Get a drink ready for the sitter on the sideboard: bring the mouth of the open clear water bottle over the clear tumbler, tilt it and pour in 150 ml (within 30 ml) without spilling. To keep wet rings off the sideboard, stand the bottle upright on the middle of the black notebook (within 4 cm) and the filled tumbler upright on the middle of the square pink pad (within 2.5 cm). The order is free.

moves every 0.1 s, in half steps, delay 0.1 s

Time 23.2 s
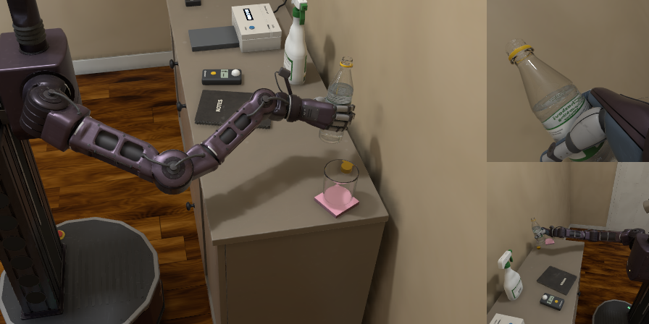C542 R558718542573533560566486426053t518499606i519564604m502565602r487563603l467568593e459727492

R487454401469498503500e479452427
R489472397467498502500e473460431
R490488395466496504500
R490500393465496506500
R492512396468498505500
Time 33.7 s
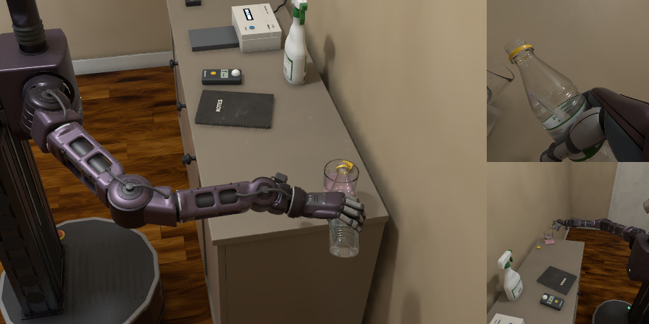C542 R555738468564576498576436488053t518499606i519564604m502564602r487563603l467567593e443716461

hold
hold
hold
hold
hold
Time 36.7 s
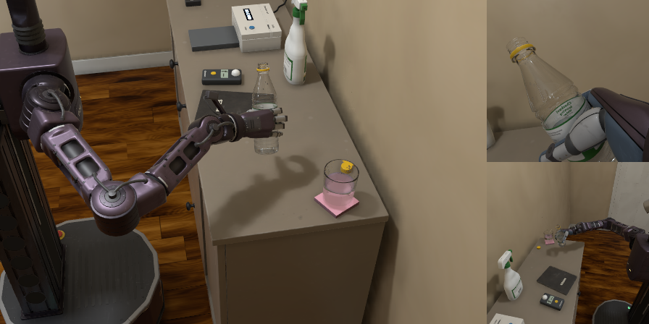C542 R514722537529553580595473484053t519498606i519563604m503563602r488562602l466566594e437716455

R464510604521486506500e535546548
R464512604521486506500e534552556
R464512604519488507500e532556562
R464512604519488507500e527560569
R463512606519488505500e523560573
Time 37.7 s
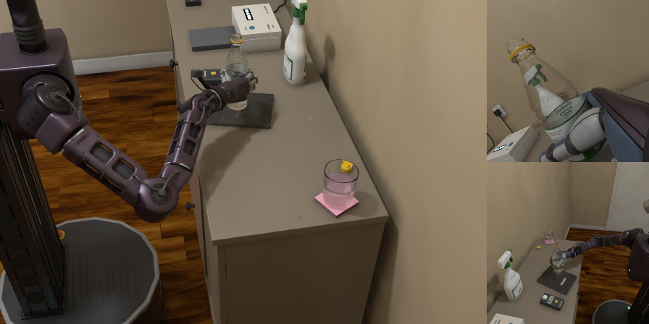C542 R494728591503520598599489499053t519498606i519563604m503563602r488562602l466566594e449744488

R491522518
R495516507
hold
hold
hold
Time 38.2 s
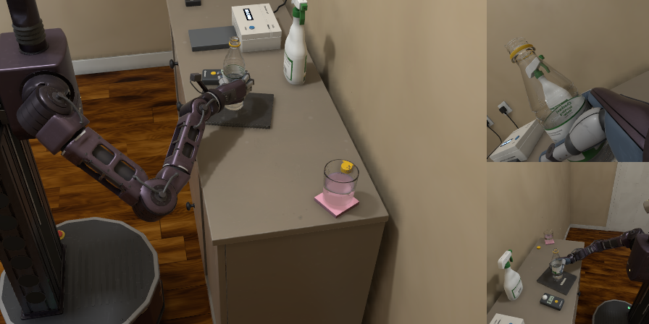C542 R493733596501516599600491501053t519498606i519563604m503563602r488562602l466566594e447749493

hold
hold
R497500501
hold
hold
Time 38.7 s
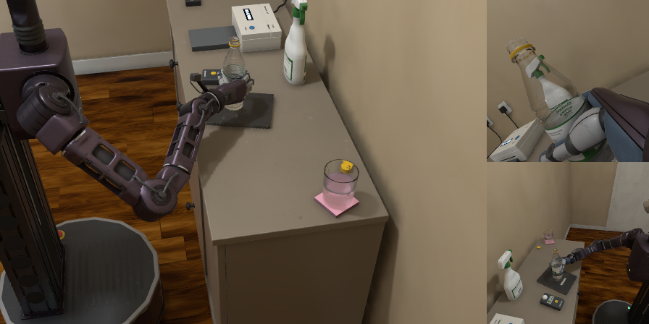C542 R492733596501516599600491501053t519498606i519563604m503563602r488562602l466566594e447749493

hold
R497500501
R497504501
R497508501
R497510501
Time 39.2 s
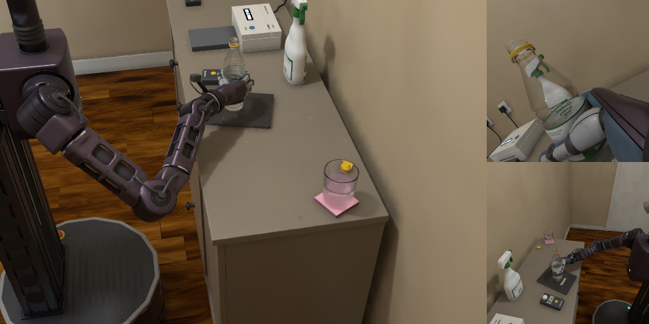C542 R492734596501516599600491501053t519498606i519563604m503563602r488562602l466566594e447750493

R499508502
R499508502
R497510501
R499498502
hold
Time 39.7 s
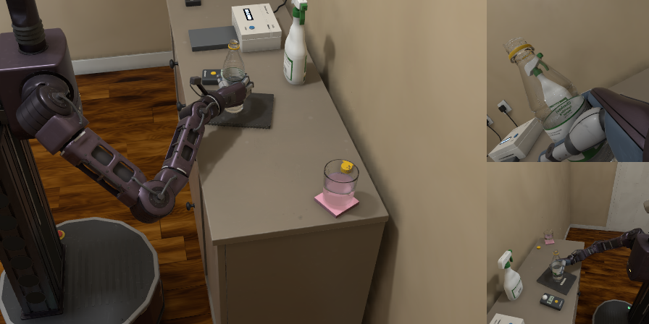C542 R492736596501516599599490501053t520498606i520563604m503563602r488562602l467566594e446751493

hold
R497498501
hold
hold
Rt497506501i500498500m500497499r500497499l501498500
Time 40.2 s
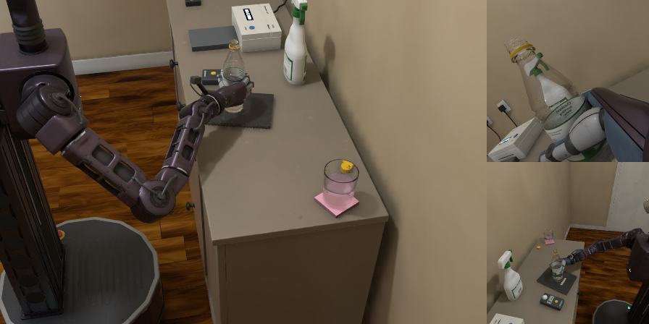C542 R492736596501516599600491501053t520498606i519563604m503563602r488562602l466566594e446751493

Rt500501500i500499500m500499500r500499500l500499500
Rt500498500i500502500m500502500r500502500l499502500
Rt500497499i500504500m500504500r500504500l499504499
Rt498493497i500515501m500514502r500511500l499510497
Rt496483491i500533495m501530498r500533495l505523490
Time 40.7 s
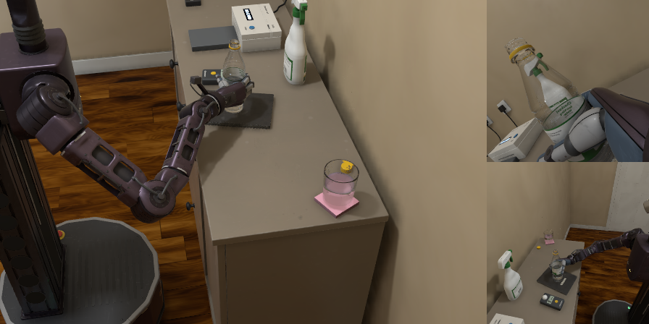C542 R492736596501516599600491501060t520493605i519566604m502566602r487564603l465568593e446751493

Rt493473481i499536491m501531496r502533494l509528485
Rt493478484i499521492r502522494l509517491
Rt496493495i499506497r502510496l504509494
R498500499t499498499i499499500l503503498
R498500493t500507504m500501500
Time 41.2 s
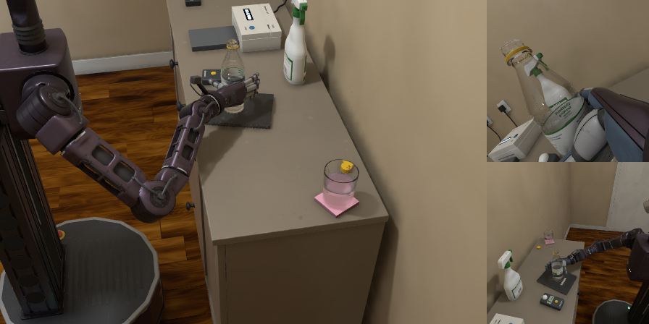C542 R492735596501516599600491501081t513471593i518601597m503599599r489598597l473595580e446751493

R499498487t500506504l503501499
R498496471t500504503
R499494459
R499488444501500498500
R499480437
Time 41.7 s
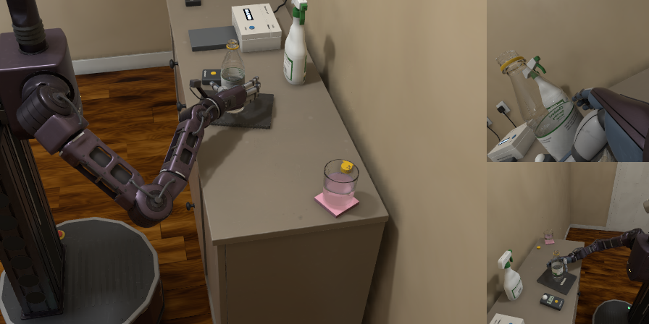C542 R493735590501517599600491501081t513478597i518600598m503600599r489601596l476597578e445749488

R500474429
R499470426
R499470426e482444426
R499472431e480444432
R499478448
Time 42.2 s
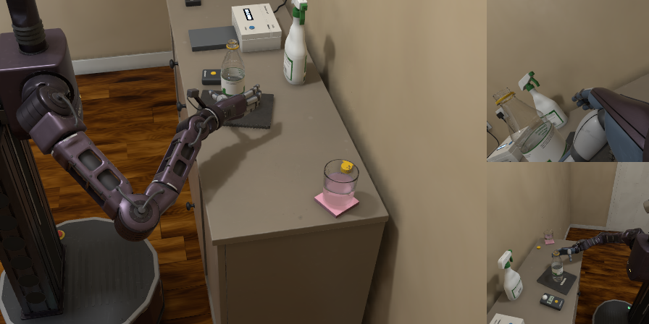C542 R493729572501516599599490501081t513479597i518600598m503600599r489601596l476597578e441740470

R498486467
R500492485
hold
hold
hold
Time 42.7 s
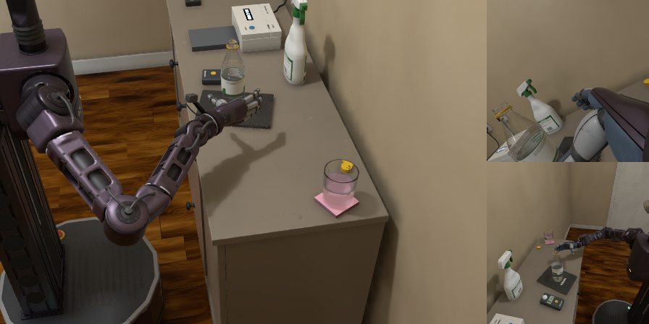C542 R493725564501516599599490501081t513479597i518600598m503600599r489601596l476597578e438733463

hold
hold
R499502502
R501502503
hold
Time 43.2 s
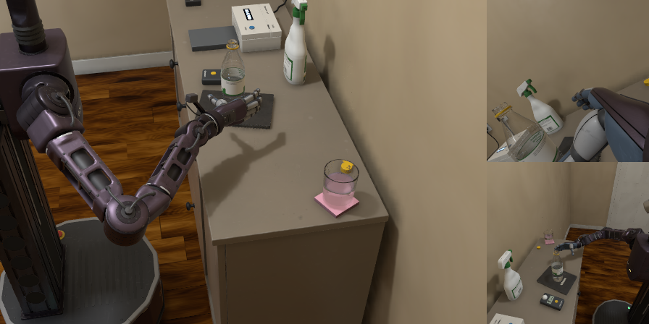C542 R493725564501516599599490501081t513479597i518600598m503600599r489601596l476597578e438733463

hold
hold
hold
hold
hold
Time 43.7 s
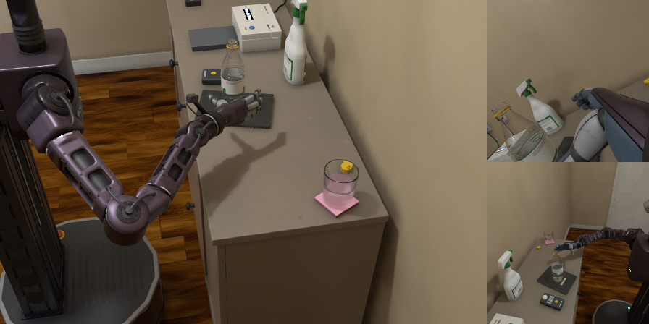C542 R493726564501516599599490501081t513479597i518600598m503600599r489601596l476597578e438733463

hold
hold
hold
hold
hold
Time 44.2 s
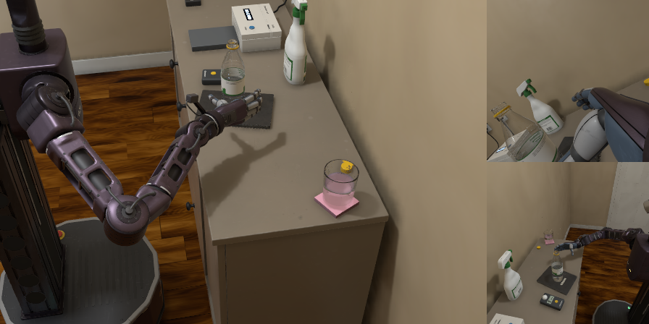C542 R493726564501516599599490501081t513479597i518600598m503600599r489601596l476597578e438733463

hold
hold
hold
hold
hold
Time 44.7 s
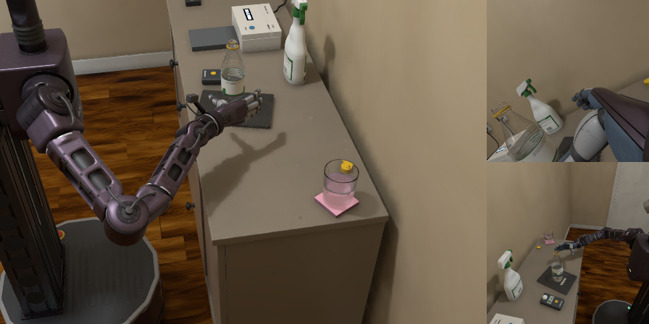C542 R493726564501516599599490501081t513479597i518600598m503600599r489601596l476597578e438733463

done
